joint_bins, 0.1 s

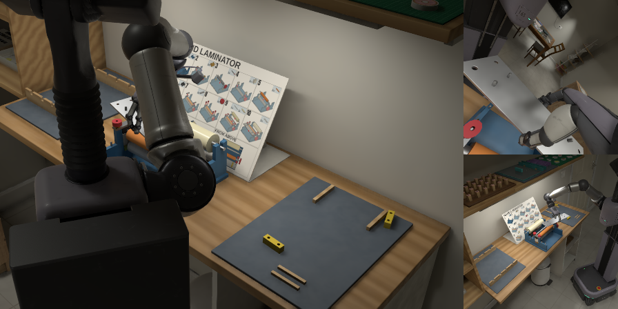R joints 136 -5 -27 79 -132 92 37, 486 -178 1084, -1 0 -100, -33 94 0, 63, tips 12 4 105, 20 80 107, 5 79 105, -8 36 47. Torso joints 816. Base. Camera -731 27 1779, 80 -27 -54, -31 -95 2

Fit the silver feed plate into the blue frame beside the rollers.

118 128 130 118 128 127 126 153 128 128 128 128 128 128 128 128 128 128 128 128 128 128 128 128
